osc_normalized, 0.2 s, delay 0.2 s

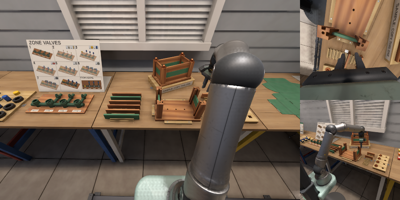R 564 -196 1006, 0 0 -100, 92 38 0, 30. Base. Camera 14 151 1446, 71 1 -71, 1 -100 0

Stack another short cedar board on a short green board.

[0.030, -0.199, -0.240, 0.001, 0.001, -0.211, 0.46, 0.000, 0.000, 0.000]
